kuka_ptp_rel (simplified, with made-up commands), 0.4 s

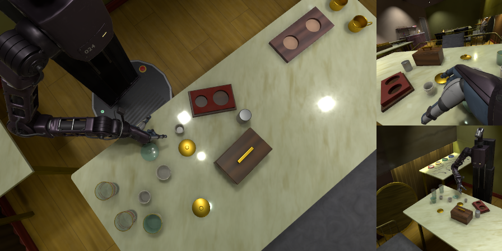R joints -11 40 -28 123 20 -32 73, 376 -64 92, 14 77 -62, 99 -17 0, 61, tips 13 -11 103, 13 89 104, 5 37 63, -9 33 56, -18 32 50. Torso joints 667. Base. Camera 590 -109 1043, -13 13 -98, 76 65 -1

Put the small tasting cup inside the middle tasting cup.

PTP_REL {A1 11.99, A2 2.80, A3 -7.61, A4 -6.52, A5 9.83, A6 2.29, A7 -3.96}
GRIP(44.0)
SET_thumb({thumb_x 0.2, thumb_y 10.3, thumb_z 1.2})
SET_index({index_x -0.8, index_y -11.2, index_z 0.6})
